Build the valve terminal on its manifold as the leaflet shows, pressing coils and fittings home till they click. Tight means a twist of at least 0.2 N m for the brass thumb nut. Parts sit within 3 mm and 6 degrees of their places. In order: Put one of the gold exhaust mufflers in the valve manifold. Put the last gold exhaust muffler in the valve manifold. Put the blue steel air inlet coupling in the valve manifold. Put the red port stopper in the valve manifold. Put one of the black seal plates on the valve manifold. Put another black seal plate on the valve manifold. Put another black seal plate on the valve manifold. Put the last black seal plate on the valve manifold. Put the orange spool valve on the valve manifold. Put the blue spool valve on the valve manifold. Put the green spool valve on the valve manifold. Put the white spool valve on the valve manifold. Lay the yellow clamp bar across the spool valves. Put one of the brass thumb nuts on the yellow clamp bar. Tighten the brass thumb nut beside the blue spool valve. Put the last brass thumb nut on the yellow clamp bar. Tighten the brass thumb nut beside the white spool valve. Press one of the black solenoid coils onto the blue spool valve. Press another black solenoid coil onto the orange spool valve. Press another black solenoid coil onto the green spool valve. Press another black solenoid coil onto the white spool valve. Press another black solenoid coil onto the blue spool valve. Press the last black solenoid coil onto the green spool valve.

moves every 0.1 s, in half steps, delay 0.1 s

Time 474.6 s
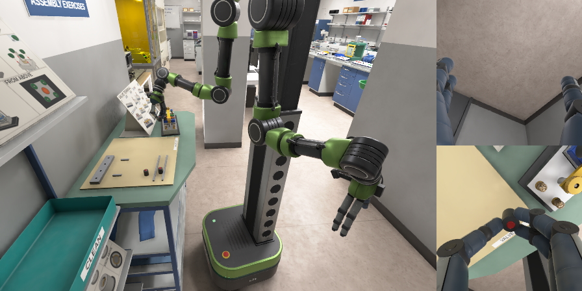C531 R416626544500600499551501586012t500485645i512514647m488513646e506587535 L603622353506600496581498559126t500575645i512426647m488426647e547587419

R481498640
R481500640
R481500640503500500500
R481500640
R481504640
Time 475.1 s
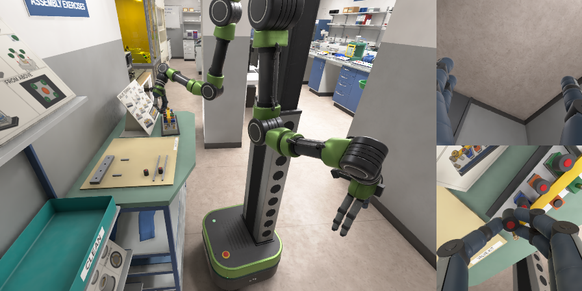C531 R412626573500600499551501586012t500485645i512514647m488513646e493585544 L603622353506600496581498559126t500575645i512426647m488426647e547587419

R480506639
R483512633501500499500
R484516620
R490526589
R496534552
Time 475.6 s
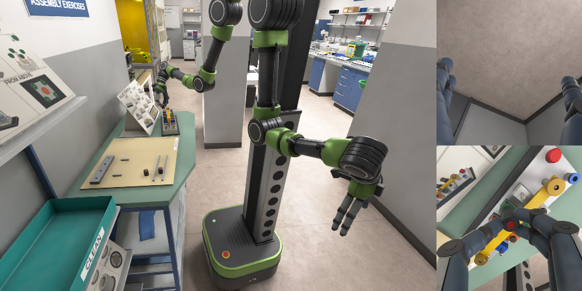C531 R408629600501600499551500586011t500485645i512514647m488513646e481579559 L603622353506600496581498559126t500575645i512426647m488426647e547587419

R500528523
hold
hold
hold
hold
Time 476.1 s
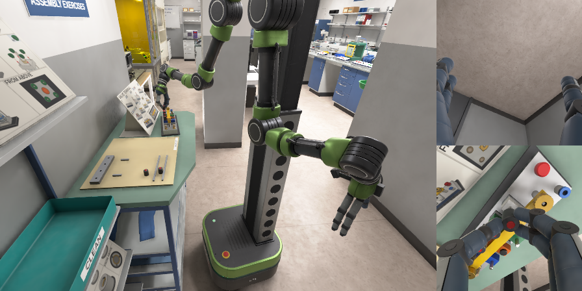C531 R408633603501600500551500586011t500485645i512514647m488513646e480578560 L603622353506600496581498559126t500575645i512426647m488426647e547587419

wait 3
R501498499
hold
hold
R504502499504500501500
R504506499507500501500
R504508499
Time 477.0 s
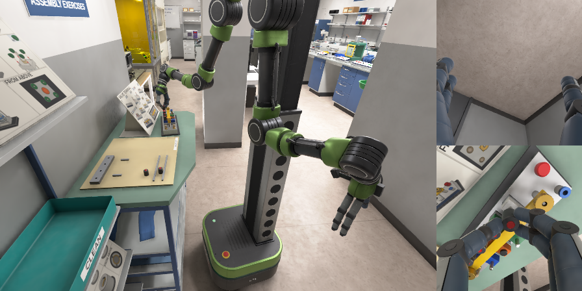C531 R408634602500600502551499586011t500485645i512514647m488513646e481579559 L603622353506600496581498559126t500575645i512426647m488426647e547587419

R503508500
R501508501
R501510501
R501512501
R503514500
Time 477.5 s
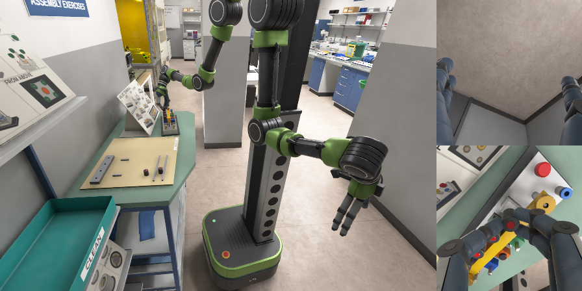C531 R408636603500600503551498586011t500485645i512514647m488513646e481579559 L603622353506600496581498559126t500575645i512426647m488426647e547587419

R503514500
R503514500
R503510500
hold
hold
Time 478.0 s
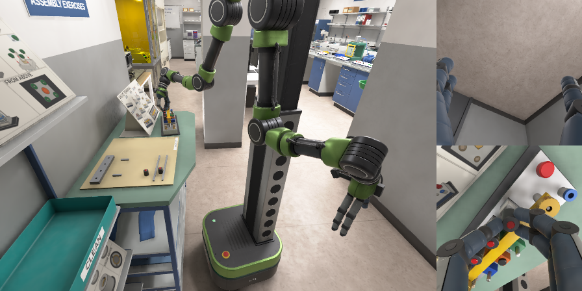C531 R408639603500600503551498586011t500485645i512514647m488513646e481579559 L603622353506600496581498559126t500575645i512426647m488426647e547587419

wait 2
R500500500t500518492i500482492m500484493
Rt500526486i500476488m500478489
R500502500
R503504500i500476488
R503508500t500520491i500480491m500482492
R503512500t500517493i500482492m500484493
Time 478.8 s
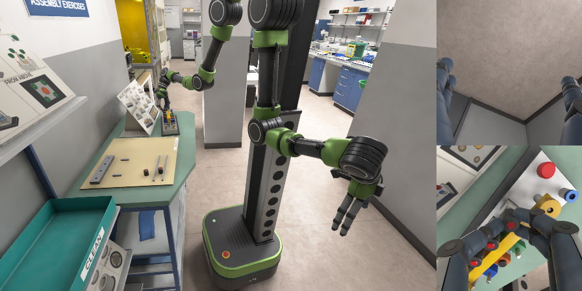C531 R408639603500600503551498586010t500486644i512514647m488512646e481579559 L603622353506600496581498559126t500575645i512426647m488426647e547587419

R503518500t500519492i500481492m500483493
R503522500t500522490i500479490m500481491
R503522500t500525488i500477489m500479490
Rt500526487i500476489
R503510500m500479490
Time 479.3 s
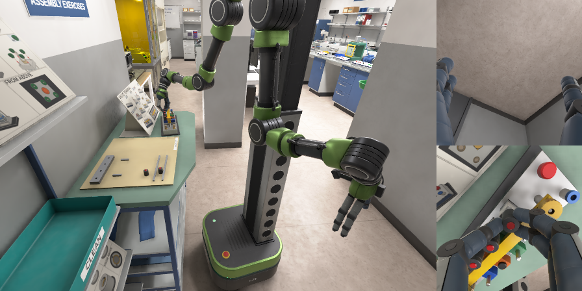C531 R408640603499600503551497586010t500485644i512513646m488512645e481579559 L603623353506600496581498559126t500575645i512426647m488426647e547587419

R503502500t500527485i500477489
R503496500
R503490500
hold
Rt500525487i500478490m500481491
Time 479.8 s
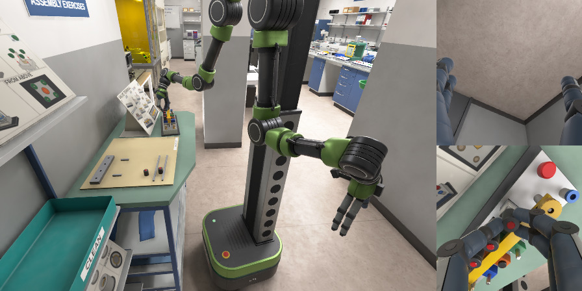C531 R408640603500600503551497586010t500486644i512513646m488512646e481579559 L602622353506600496581498559126t500575645i512426647m488426647e547587419

Rm500480491
Rt500527485i500477489m500479490
Ri500476489
hold
Rt500514494i500488495m500489496
Rt500499500i500499500m500499500
Rt500498500i500501500m500501500
Rt500498500i500502500m500503500
Rt500498499i500503499m500503499
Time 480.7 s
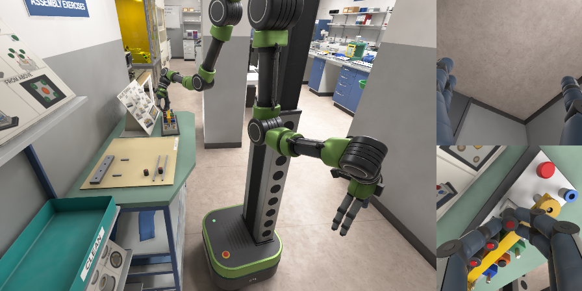C531 R408639603500600503551498586015t500482645i512516647m488514647e481579559 L603622353506600496581498559126t500575645i512426647m488426647e547587419

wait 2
Ri500503500m500503500
R501492499t500499501i500502500
R501480499m500503501
R503468486t500499501
R506460463
